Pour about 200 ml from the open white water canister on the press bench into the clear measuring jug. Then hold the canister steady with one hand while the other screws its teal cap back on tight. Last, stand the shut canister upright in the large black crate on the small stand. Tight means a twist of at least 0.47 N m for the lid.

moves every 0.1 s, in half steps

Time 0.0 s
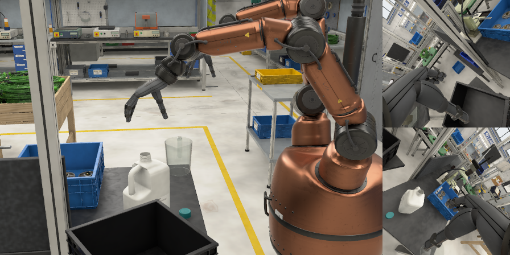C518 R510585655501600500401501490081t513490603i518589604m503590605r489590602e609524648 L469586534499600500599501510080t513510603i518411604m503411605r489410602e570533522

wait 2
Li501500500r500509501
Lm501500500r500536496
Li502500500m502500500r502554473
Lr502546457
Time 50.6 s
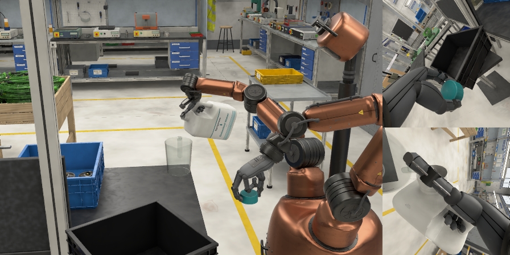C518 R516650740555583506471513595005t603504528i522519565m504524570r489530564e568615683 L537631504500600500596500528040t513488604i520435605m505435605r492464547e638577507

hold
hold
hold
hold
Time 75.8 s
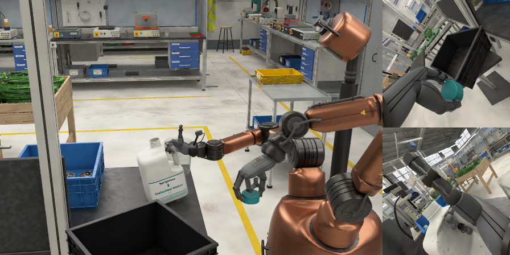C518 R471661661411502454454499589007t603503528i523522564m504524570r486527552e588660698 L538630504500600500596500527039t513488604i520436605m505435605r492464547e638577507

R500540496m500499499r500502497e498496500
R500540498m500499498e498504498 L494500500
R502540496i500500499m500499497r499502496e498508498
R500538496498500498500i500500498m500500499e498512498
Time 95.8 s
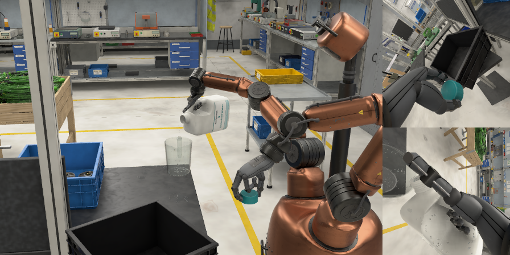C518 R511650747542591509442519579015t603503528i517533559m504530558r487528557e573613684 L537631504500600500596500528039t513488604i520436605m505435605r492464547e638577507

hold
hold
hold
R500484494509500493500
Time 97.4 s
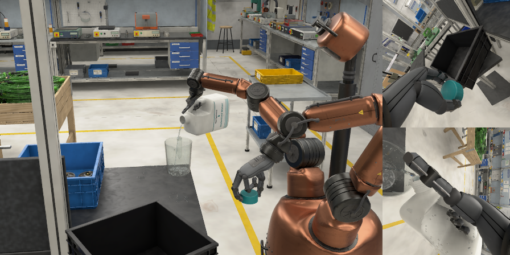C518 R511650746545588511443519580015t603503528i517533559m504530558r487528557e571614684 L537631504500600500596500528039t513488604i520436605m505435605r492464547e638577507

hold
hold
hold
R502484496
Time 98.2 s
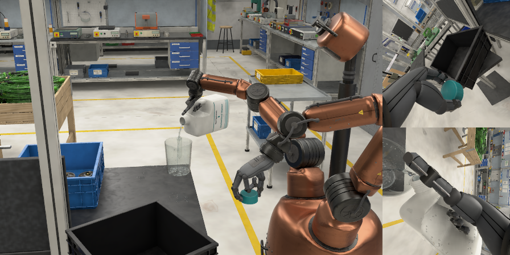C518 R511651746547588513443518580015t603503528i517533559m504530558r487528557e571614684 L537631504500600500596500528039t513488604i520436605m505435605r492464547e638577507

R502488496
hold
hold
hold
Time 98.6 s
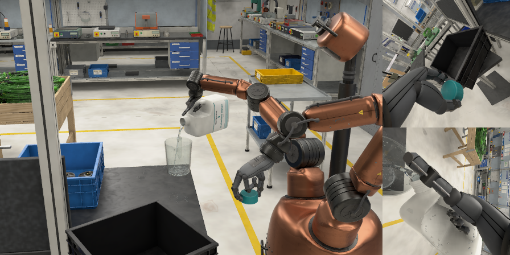C518 R511652746547587513443518580015t603503528i517533559m504530558r487528557e572614684 L537631504500600500596500528039t513488604i520436605m505435605r492464547e638577507

hold
hold
hold
hold
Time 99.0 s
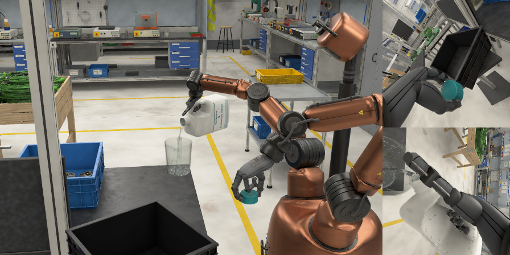C518 R511652746547587513443518580015t603503528i517533559m504530558r487528557e572614684 L537631504500600500596500528039t513488604i520436605m505435605r492464547e638577507

hold
hold
R500482494509502493500
R499482492
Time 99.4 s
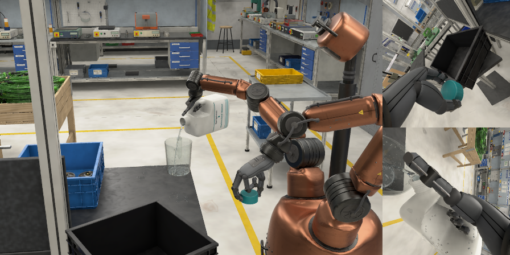C518 R511652746547587513443518580015t603503528i517533559m504530558r487528557e571614684 L537631504500600500596500528039t513488604i520436605m505435605r492464547e638577507

R497482492511500493500
hold
R500482494509500493500
hold
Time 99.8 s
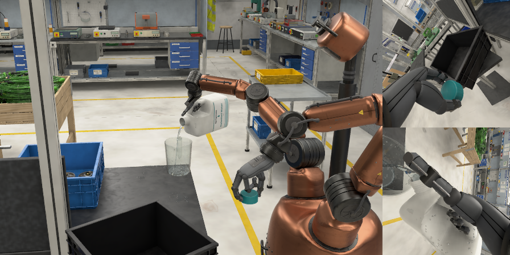C518 R511651746549586514444518581015t603503528i517533559m504530558r487528557e570614683 L537631504500600500596500528039t513488604i520436605m505435605r492464547e638577507

hold
hold
hold
R502486496
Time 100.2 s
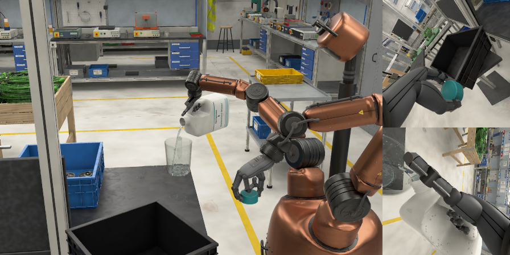C518 R511651746549586515444518581015t603503528i517533559m504530558r487528557e570614683 L537631504500600500596500528039t513488604i520436605m505435605r492464547e638577507

hold
hold
hold
hold
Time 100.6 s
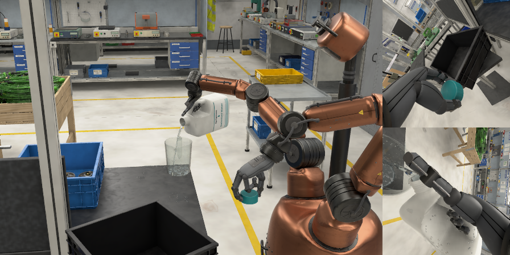C518 R511651746549586515444518581015t603503528i517533559m504530558r487528557e570614683 L537631504500600500596500528039t513488604i520436605m505435605r492464547e638577507

hold
hold
hold
hold
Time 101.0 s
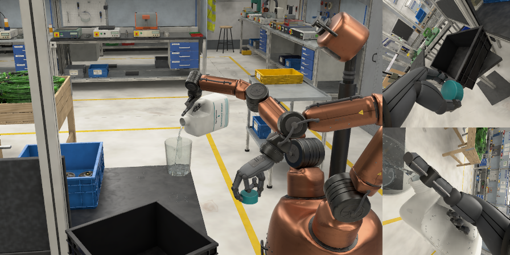C518 R511651746549586515444518581015t603503528i517533559m504530558r487528557e570614683 L537631504500600500596500528039t513488604i520436605m505435605r492464547e638577507

hold
hold
hold
hold
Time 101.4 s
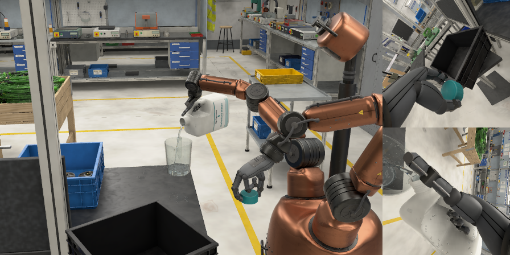C518 R511651746549586515444518581015t603503528i517533559m504530558r487528557e570614683 L537631504500600500596500528039t513488604i520436605m505435605r492464547e638577507

hold
hold
hold
hold
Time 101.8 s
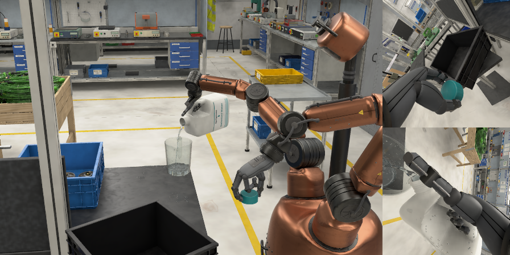C518 R511651746549586515444518581015t603503528i517533559m504530558r487528557e570614683 L537631504500600500596500528039t513488604i520436605m505435605r492464547e638577507

R502482496506500498500
R502480496504500502500
R504480498502500504500
R504480498500500504500
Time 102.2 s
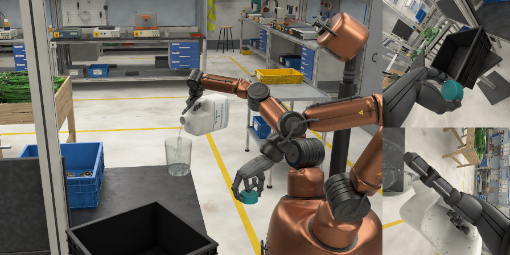C518 R511650746545589512443518580015t603503528i517533559m504530558r487528557e572614684 L537631504500600500596500528039t513488604i520436605m505435605r492464547e638577507

R504478498498500506500
R504478498498500506500
R504478498498500506500
R504478498498500504500
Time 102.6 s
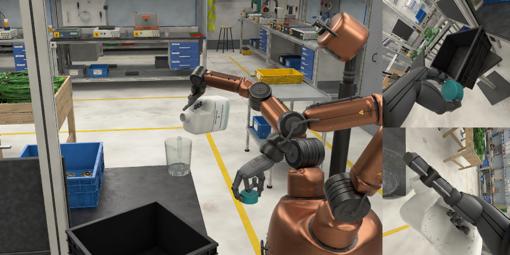C518 R512649747538592506442519579015t603503528i517533559m504530558r487528557e573614685 L537631504500600500596500528039t513488604i520436605m505435605r492464547e638577507

R504480498500500504500
R502482498502500502500
R502484496504500500500
R502484496
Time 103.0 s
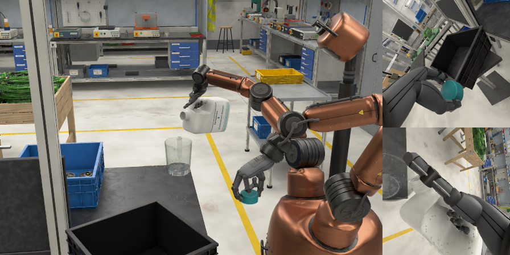C518 R512649747534594502441520578015t603503528i517533559m504530558r487528557e574614685 L537631504500600500596500528039t513488604i520436605m505435605r492464547e638577507

hold
hold
hold
hold
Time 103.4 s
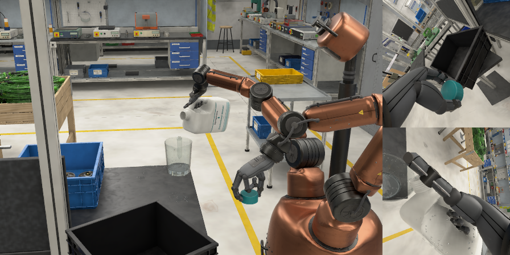C518 R512648747534594502441520578015t603503528i517533559m504530558r487528557e575614685 L537631504500600500596500528039t513488604i520436605m505435605r492464547e638577507

hold
hold
hold
hold
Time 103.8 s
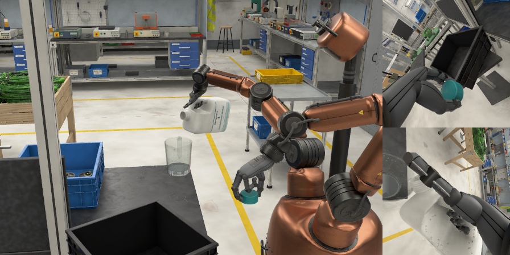C518 R512648747534594502441520578015t603503528i517533559m504530558r487528557e575614685 L537631504500600500596500528039t513488604i520436605m505435605r492464547e638577507

hold
R502482496506500498500
R502476496502500500500
R504472496500502504500
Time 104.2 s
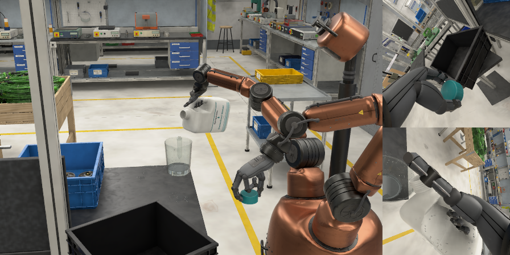C518 R512648747533594501441520578015t603503528i517533559m504530558r487528557e574614685 L537631504500600500596500528039t513488604i520436605m505435605r492464547e638577507

R506468496497502506500
R508464495495502508500
R508462495493504513500
R508460495491504513500
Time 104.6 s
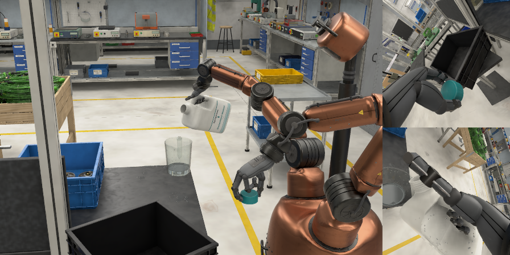C518 R513643746521597490440521577015t603503528i517533559m504530558r487528557e575614686 L537631504500600500596500528039t513488604i520436605m505435605r492464547e638577507

R507458493491504513500
R507458489491504513500
R507458483491504513500
R508456475491504513500
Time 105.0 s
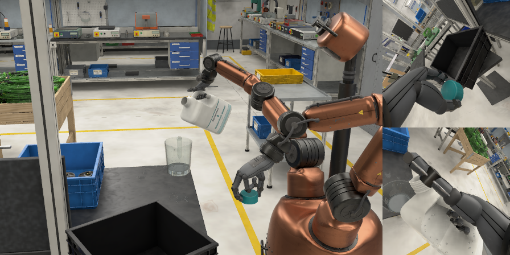C518 R513637744509597478440523576015t603503528i518533559m504530558r487528557e576614686 L537631504500600500596500528039t513488604i520436605m505435605r492464547e638577507

R509452467489504515500
R509450459489504515500
R508448453489506515500
R506448449489506515500
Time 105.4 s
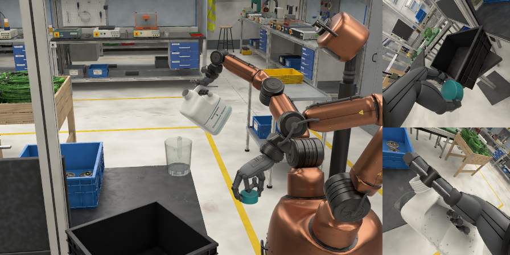C518 R514629736494594466439524576015t603503528i518533559m504530558r487528557e585609687 L537631504500600500596500528039t513488604i520436605m505435605r492464547e638577507

R506442447487506515500
R502444446487506517500
R495454440489504517500e552482494
R490464433490504519500e554484496
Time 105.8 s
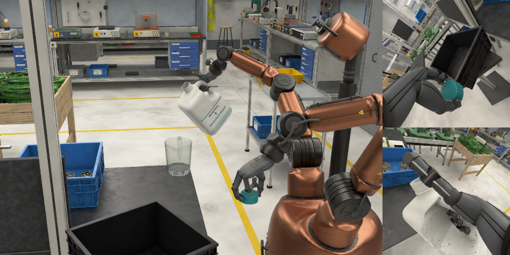C518 R513622725481588456439525575015t603503528i518533560m505530558r487527556e596605687 L537631504500600500596500527039t513488604i520436605m505435605r492464547e638577507

R484468427488504519500e549486490
R480470423488504519500e543486486
R475470420488506521500
R475472420488506521500
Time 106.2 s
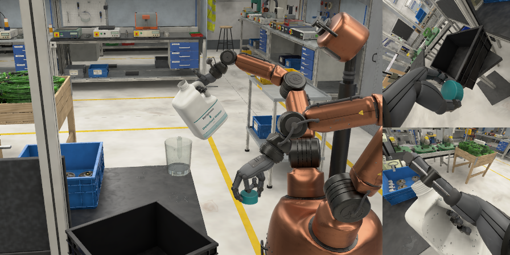C518 R506618707463576446438523575016t603503528i518534561m505530558r486527554e607603686 L537631504500600500596500528039t513488604i520436605m505435605r492464547e638577507

R475474420488504521500
R475476418488504523500
R475480416490504521500
R477484414490504521500e519488488
